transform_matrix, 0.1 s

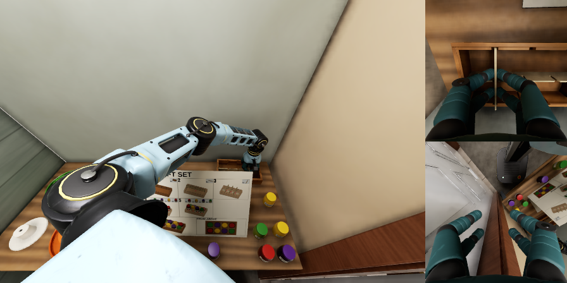R 260 -230 497, 0 0 -100, 0 100 0, 45, tips 19 -31 131, 19 30 131, -19 30 131, -19 -30 131. L 580 186 56, 0 0 -100, -60 80 0, 0, tips 19 6 130, 19 -8 130, -19 -8 130, -19 6 130. Base. Head 40 45. Camera 113 51 707, 54 45 -71, 64 -77 0
right matrix: -1.000 0.000 -0.001 0.260 0.000 1.000 0.001 -0.230 0.001 0.001 -1.000 0.497; gripper: 0.045; thumb: 0.019 -0.031 0.131; index: 0.019 0.030 0.131; middle: -0.019 0.030 0.131; ring: -0.019 -0.030 0.131
left matrix: -0.799 -0.601 -0.001 0.580 -0.601 0.799 -0.005 0.186 0.004 -0.003 -1.000 0.056; gripper: 0.000; thumb: 0.019 0.006 0.130; index: 0.019 -0.008 0.130; middle: -0.019 -0.008 0.130; ring: -0.019 0.006 0.130
base: 0.000 0.000 0.000
head: 0.698 0.785

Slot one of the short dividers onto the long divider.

right matrix: -1.000 0.000 -0.001 0.261 0.000 1.000 0.001 -0.229 0.001 0.001 -1.000 0.497; index: 0.019 0.031 0.131; middle: -0.019 0.031 0.131; ring: -0.019 -0.031 0.131
left matrix: -0.799 -0.601 -0.002 0.579 -0.601 0.799 -0.003 0.187 0.003 -0.001 -1.000 0.039; thumb: 0.019 -0.005 0.125; index: 0.019 0.010 0.121; middle: -0.019 0.009 0.121; ring: -0.019 -0.011 0.121
